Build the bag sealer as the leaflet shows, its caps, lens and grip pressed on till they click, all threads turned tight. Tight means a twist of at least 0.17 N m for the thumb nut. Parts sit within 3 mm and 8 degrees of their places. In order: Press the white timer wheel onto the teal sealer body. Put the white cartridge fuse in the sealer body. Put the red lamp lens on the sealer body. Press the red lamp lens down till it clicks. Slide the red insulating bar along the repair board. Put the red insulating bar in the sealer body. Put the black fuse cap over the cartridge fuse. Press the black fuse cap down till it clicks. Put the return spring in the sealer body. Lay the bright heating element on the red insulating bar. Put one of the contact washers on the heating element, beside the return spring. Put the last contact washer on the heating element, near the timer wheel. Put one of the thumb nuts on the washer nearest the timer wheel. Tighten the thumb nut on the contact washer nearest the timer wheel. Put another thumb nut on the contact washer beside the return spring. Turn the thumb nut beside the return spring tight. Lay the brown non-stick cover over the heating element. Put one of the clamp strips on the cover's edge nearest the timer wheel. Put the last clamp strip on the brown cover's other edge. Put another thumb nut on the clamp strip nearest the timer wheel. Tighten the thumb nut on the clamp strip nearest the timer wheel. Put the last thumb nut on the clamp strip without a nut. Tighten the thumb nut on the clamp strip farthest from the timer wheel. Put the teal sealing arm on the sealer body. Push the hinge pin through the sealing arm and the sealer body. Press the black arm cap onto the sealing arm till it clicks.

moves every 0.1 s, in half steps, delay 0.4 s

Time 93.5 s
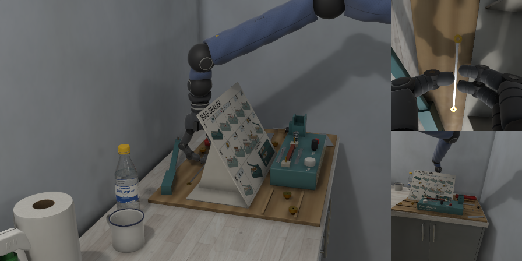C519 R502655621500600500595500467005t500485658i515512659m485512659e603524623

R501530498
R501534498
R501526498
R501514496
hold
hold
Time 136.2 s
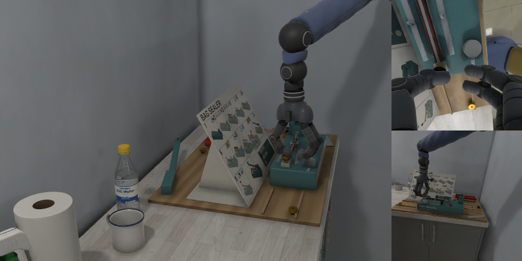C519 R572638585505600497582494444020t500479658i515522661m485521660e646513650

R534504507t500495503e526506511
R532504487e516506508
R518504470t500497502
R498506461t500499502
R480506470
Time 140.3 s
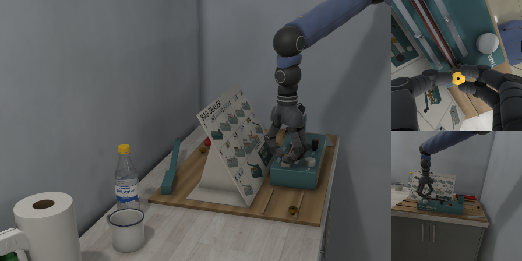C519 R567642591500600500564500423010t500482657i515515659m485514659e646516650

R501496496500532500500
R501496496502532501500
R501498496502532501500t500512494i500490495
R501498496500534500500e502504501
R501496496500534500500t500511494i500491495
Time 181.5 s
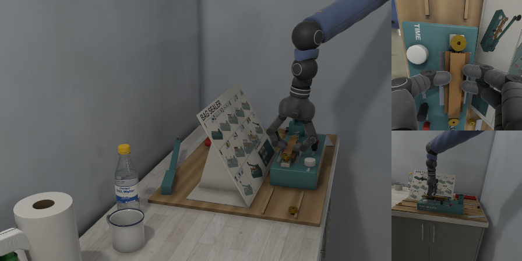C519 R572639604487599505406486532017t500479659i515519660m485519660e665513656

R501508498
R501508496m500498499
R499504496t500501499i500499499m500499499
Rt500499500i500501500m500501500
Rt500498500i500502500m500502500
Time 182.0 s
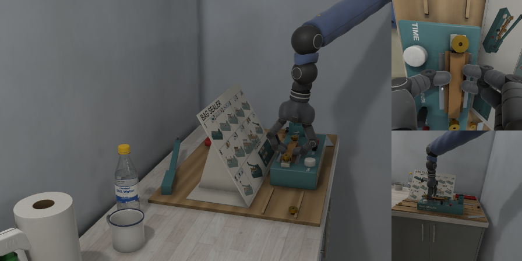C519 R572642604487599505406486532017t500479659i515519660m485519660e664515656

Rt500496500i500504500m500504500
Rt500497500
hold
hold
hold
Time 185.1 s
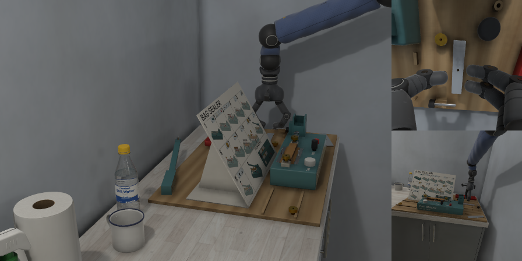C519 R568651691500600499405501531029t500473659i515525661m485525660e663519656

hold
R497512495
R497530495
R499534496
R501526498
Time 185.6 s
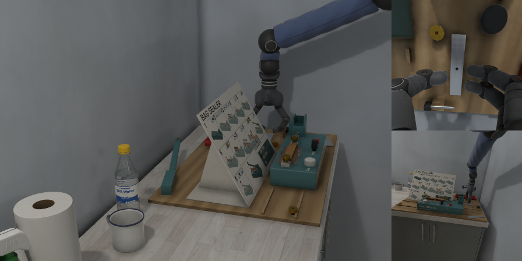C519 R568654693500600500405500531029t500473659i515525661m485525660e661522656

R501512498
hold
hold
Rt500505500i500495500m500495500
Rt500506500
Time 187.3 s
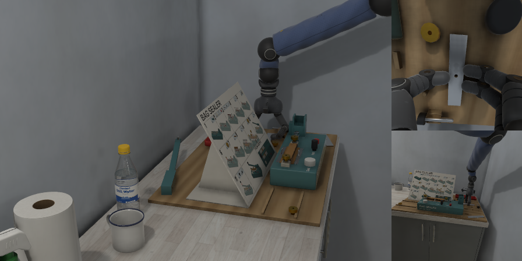C519 R567662692500600500405500531020t500477658i515519660m485519660e660527656

R502478494
R501456490
R504430476e510468501
R507414460e518454502
R509404454e525452502
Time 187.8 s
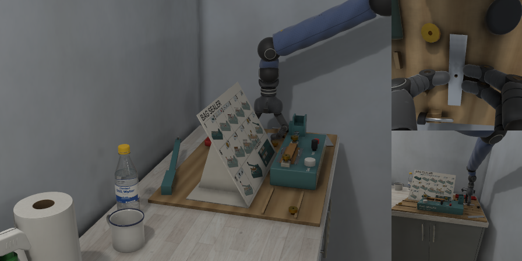C519 R567661692500600500405500531019t500477659i515519660m485519660e660526656

R509400453e527452501
R506400449e521456499
R507402446e520460498
R511410436e518464497
R510420425e516466497
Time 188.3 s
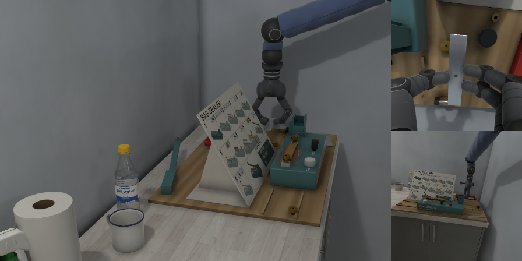C519 R569641684499600501405499530019t500477659i515519660m485519660e667516657

R514440412e518474497
R516458400498502499500e515482499
R517478392e507488498
R515492389e496472492
R515506389e490478492
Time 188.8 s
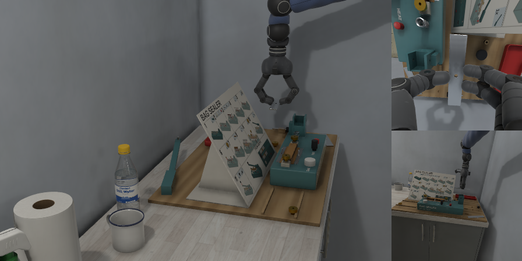C519 R571618668499600501405499531019t500477659i515519660m485519660e676503657

R515514391e486498498
R516532396499502497500e482518503
R515546404e478526503
R514562414e473536504
R511568423e472538503
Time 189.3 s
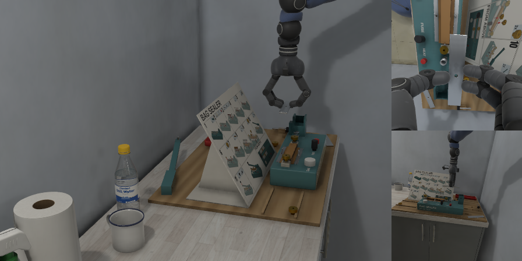C519 R575615640499600501405499531019t500477659i515519660m485519660e678496656

R509564434e475544504
R509554446e485552508
R509540461e490538505
R505526472
R502510486
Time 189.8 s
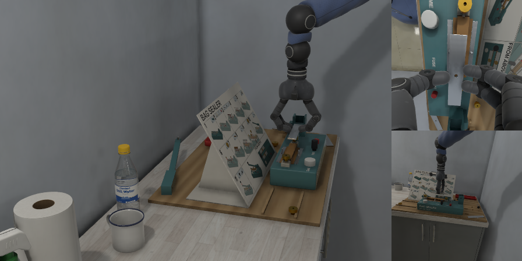C519 R579631616501600501405500532019t500477659i515519660m485519660e671502656

R500500494
hold
hold
hold
R501500498
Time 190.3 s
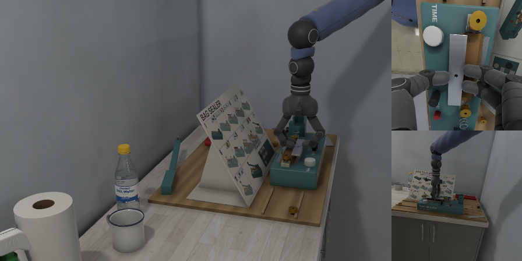C519 R580639609501600500405500532019t500477659i515519660m485519660e666510656

R501506498
R503508497
R501506496
R501504496
R501504498t500505497i500496498m500496499
R501502498t500502499i500498499m500499499
Rt500499500i500501500m500501500
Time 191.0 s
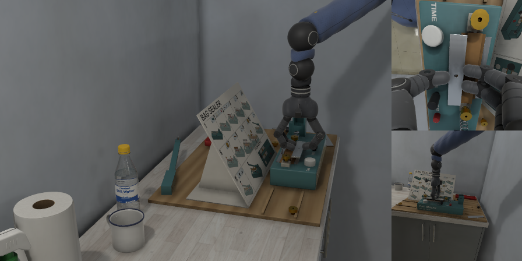C519 R580641609500600500405500532019t500477659i515519660m485519660e666511656

Rt500498500i500502500m500502500
Rt500496500i500504500m500504500
Rt500497500i500504500m500504500
hold
hold
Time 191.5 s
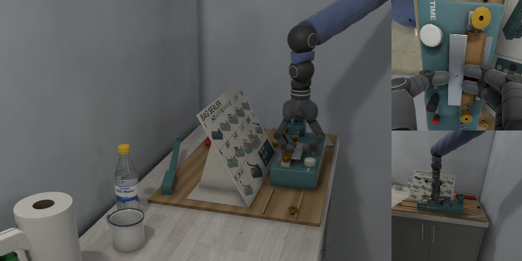C519 R580643609500600500405500532020t500477659i515519660m485520660e666512656

Ri500501500
Rt500501500
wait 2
R499478496
R504458499t500499500i500501500m500501500
R522452518500498500500
R544462540500494500500e570486512
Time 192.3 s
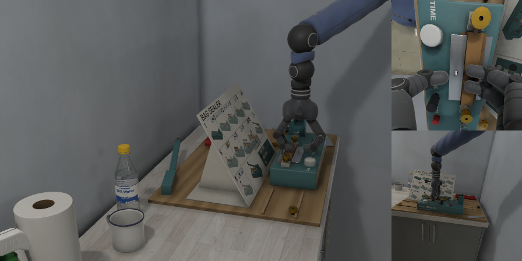C519 R580642609500600500405500532027t500475659i515524660m485524660e666512656

R562476561500492500500e592494516
R572490570500492500500e599502514
R573498573500490500500e599512512
R573498573501490498500e598516509
R572498574501490498500e596514504
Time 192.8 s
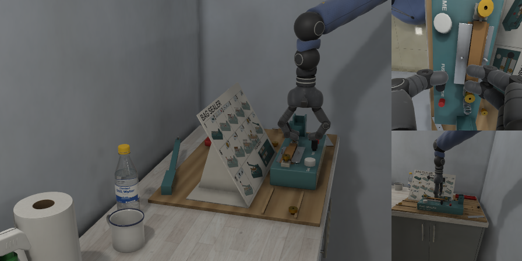C519 R585634614500600500405500530028t500474659i515525660m485525660e675508658

R573496573501490498500e597514500
R573496573502492501500e596516496
R574500575502492501500e589522493
R567506579501490498500e576520493
R557516584501490498500e557518494
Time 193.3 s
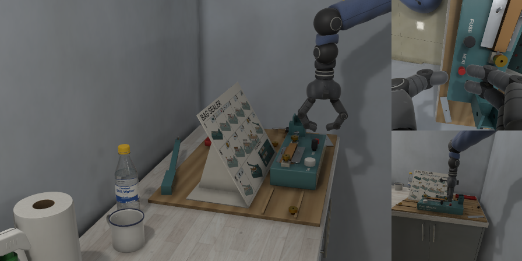C519 R606633637500600499402500520028t500474659i515525660m485525660e702510660

R539528587503492499500
R524538588503492499500
R505548586502492501500
R494552582502494501500
R489548570502494501500e466524508
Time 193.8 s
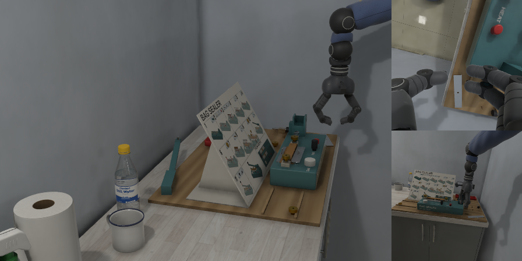C519 R624636659500600499401500512028t500474659i515525660m485525660e725514659

R489540558e470532507
R493530540504498501500
R494518525504498501500
R497506509
hold
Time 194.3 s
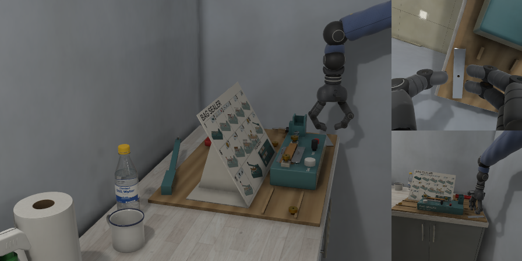C519 R624650682500600499400500505028t500474659i515525660m485525660e722519660

hold
R499496497
R499496497500500500500
hold
R501506498
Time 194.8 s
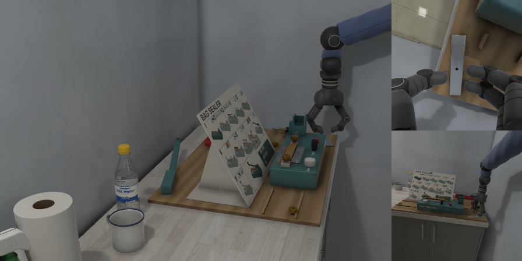C519 R623654687500600500400500504028t500474659i515525660m485525660e719523660

R501524498
R499534497
R499532497
R501522496
hold
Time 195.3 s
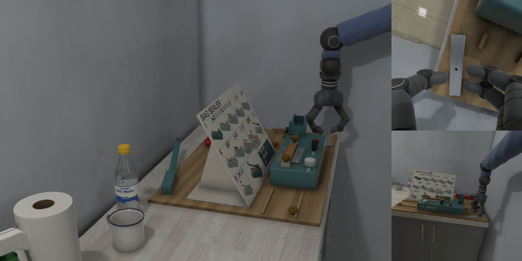C519 R623655687500600500400500504028t500474659i515525660m485525660e719523660

hold
hold
Rt500505500i500495500m500495500
hold
Rt500505500i500495500m500495500
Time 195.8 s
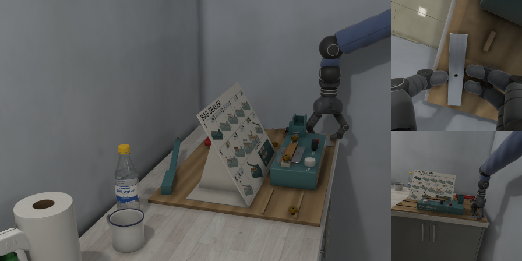C519 R623662687500600500400500504028t500474659i515525660m485525660e717526661

Rt500503500i500495500m500495500
Rt500499499i500499499m500499499
Rt500501498i500498498m500498499
Rt500504497i500497498m500497498
Rt500505497
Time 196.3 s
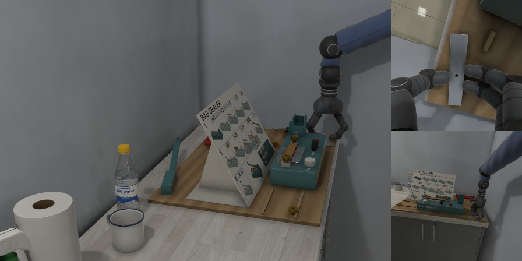C519 R623662687500600500400500504020t500478659i515521661m485520660e717526661

Rt500506497i500495498m500495498
hold
hold
R498476493
R495452490
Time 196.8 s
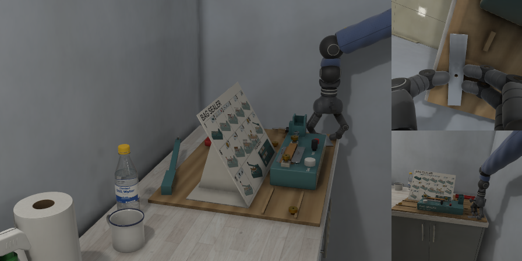C519 R623662687500600500400500504020t500477658i515520660m485519660e717526661

R484428478500502500500
R476412465500504500500
R470402456501504498500
R468398456501506498500
R466398455498506499500e482462498
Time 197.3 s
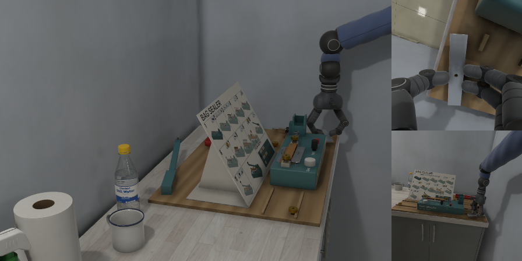C519 R622656686500600500400500504019t500477658i515519660m485519660e718525661

R466402451498506499500
R458408442499506497500
R451424431499506497500e456466500
R440446419498508499500e442452498
R434464413500510500500e430440494
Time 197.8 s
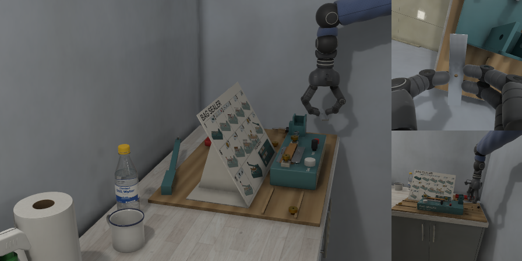C519 R614630675499600500400499509019t500477658i515519660m485519660e718517660

R433480410500510500500e421442491
R433494408498510499500e422466493
R436504407498510499500e422488495
R435512411500510500500e419502496
R438528414499510502500e418510494
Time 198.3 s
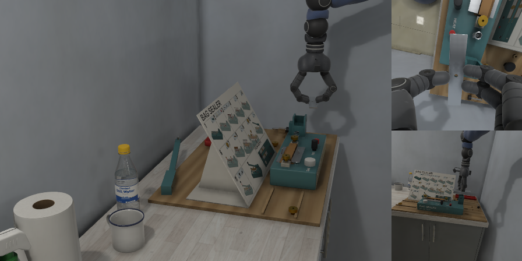C519 R599615655500600501401500517019t500477658i515519660m485519660e706504659

R439542417497508501500
R445560423497508501500
R450568433499508502500
R460566443499506502500e437540494
R467558453499504502500e446534493
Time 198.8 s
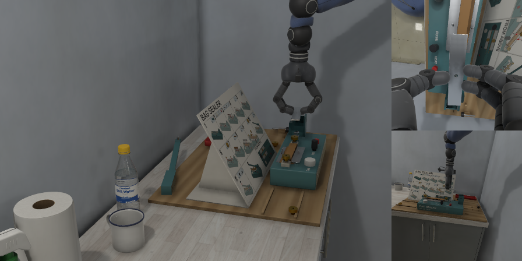C519 R583618634500600501403500525019t500477658i515519660m485519660e682498657

R476542465499504502500e463538496
R485526476e481536500
R494510487e497526503
R500500494e503514503
Rt500507497i500496499e502502501
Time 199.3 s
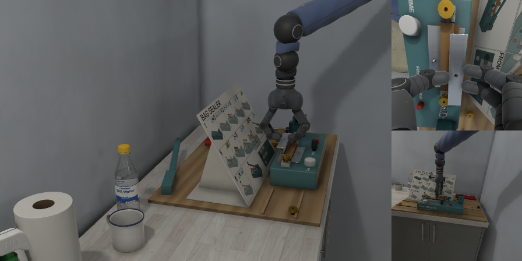C519 R570636617501600500405501531019t500477658i515519660m485519660e662507654

hold
R499496497
hold
R501502498
R501506498
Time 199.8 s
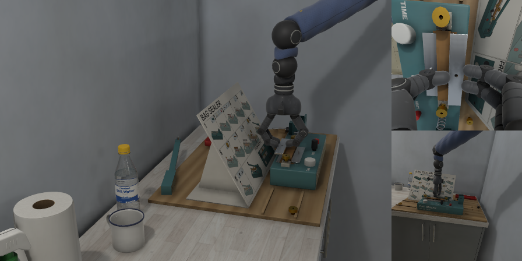C519 R568640614500600500405500532019t500478658i515520660m485520660e659511654

R501508498503500499500
R501508498t500506497
R499506496t500503499i500498499m500497499
Rt500499500i500501500m500501500
Rt500498500i500502500m500502500
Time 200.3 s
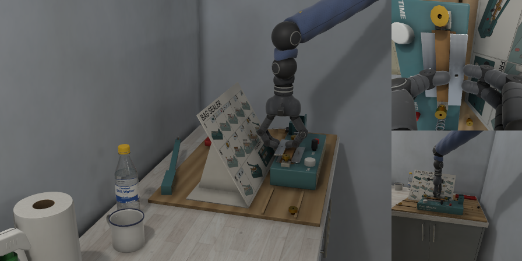C519 R568641614500600500405500532019t500478659i515520660m485520660e659512654

Rt500497500i500504500m500504500
R501496498t500497500i500504500m500504500
hold
hold
hold
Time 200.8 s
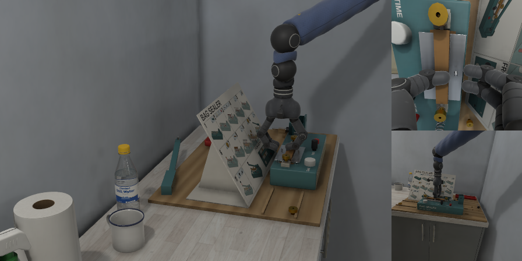C519 R568643614500600500405500532021t500477659i515521660m485521660e657512654

hold
R501478498500498500500
R502458507500496500500t500502500i500499500m500499500
R505450537500488500500i500498500m500498500
R507454568500478500500
R508456589500470500500e544476508
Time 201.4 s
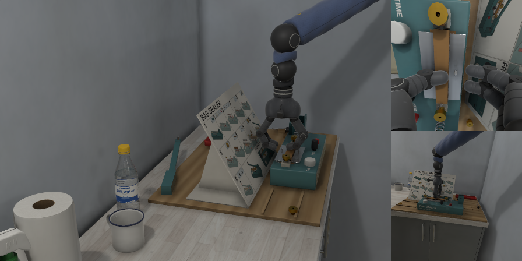C519 R568642614501600500405500532027t500474659i515524660m485524660e657512654

R509458595500466500500e537472504
R507462599500466500500e532480504
R507470599500466500500e524490504
R509478602502466501500e518490502
R509488602502466501500e515494501
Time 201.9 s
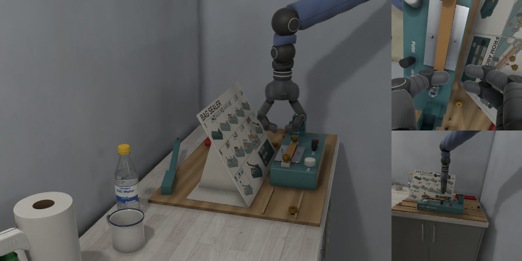C519 R569630630500600500401500514023t500476659i515522660m485522660e666506655

R507504599502466501500
R507528593503468499500
R507558570503476499500
R503582543502484501500
R501586517e485564508
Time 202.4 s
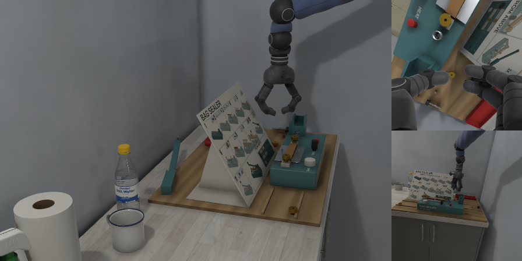C519 R571625656500600499401500484023t500476659i515522660m485522660e674502656

R501574503e489564507
R501554496
R502534494
R500514494
hold
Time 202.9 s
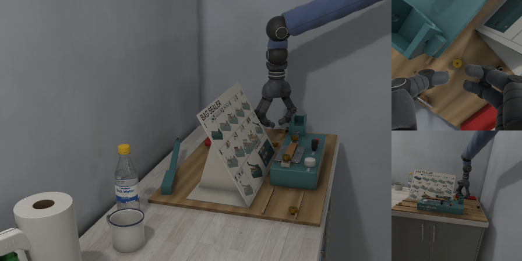C519 R572644673500600499406500466023t500476659i515522660m485522660e671511657

hold
hold
R501516496
R501534496
R501536496
R499526497
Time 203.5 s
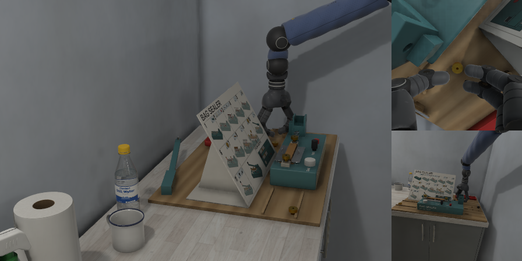C519 R572651673500600500406500466023t500476659i515522660m485522660e670517658

R501514496
hold
hold
Rt500503500i500495500m500496500
Rt500504500m500495500
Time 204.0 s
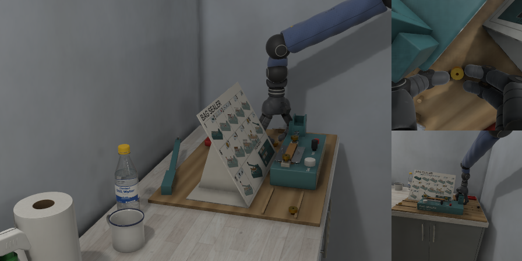C519 R572658673500600500406500466023t500476659i515522660m485522660e668522658

Rt500504500i500495500m500495500
Rt500504500i500495500m500495500
Rt500503500i500495500m500495500
Rt500504500m500496500
Rt500500499i500499499m500500499
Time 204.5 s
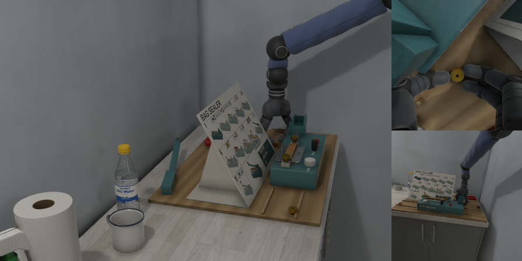C519 R572659673500600500406500466018t500478659i515519660m485519660e668522658

Rt500502497i500498498m500498498
Rt500503497i500497497
Rt500504498i500496498m500497499
hold
hold
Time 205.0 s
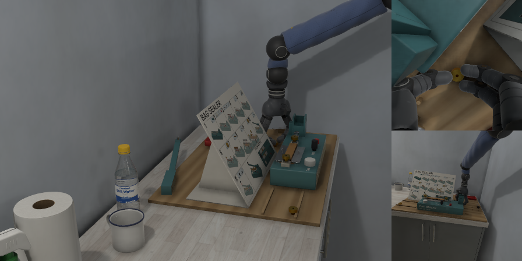C519 R572659673500600500406500466012t500481660i515516661m485515661e668522658

R501476498
R501454498
R501428496e507464498
R502412494
R501398492501496498500
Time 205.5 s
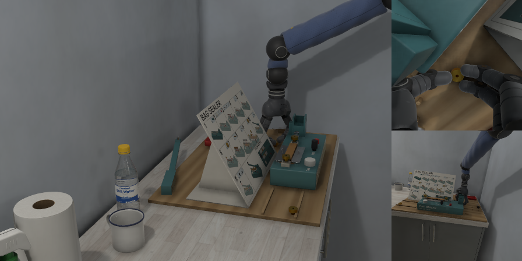C519 R572659673500600500406500466012t500481659i515516660m485515660e668522658

R502398486501492498500t500505497i500495498m500496498
R505410460500480500500t500506497e514454496
R509426434500468500500
R512454411501456498500
R515482397499448497500i500494497m500495498
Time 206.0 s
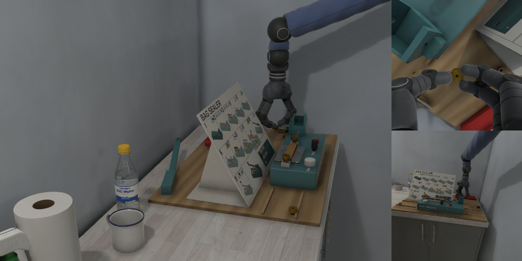C519 R572640673500600500406500465012t500481659i515515660m485515660e673512658

R514500393499446497500e495490496
R514510395499446497500e489492496
R514518395498446499500e486500498
R514522395498448499500e482504498
R514528399498450499500e476508496
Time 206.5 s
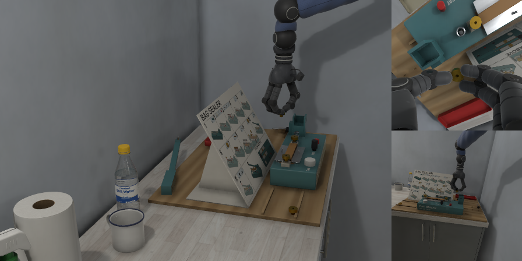C519 R574624654499600501423500436012t500481659i515515661m485515660e678502657

R513530403498452499500
R512530413498456499500
R511524430498464499500
R508518450500474500500t500505497i500495497m500496498
R506510464500482500500i500496498
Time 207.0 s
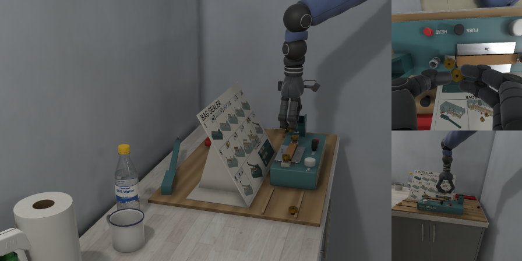C519 R578630627500600501463501407012t500481659i515515661m485515660e673501656

R502502480t500504498m500497498
R501498492497498501500
hold
hold
R501498496
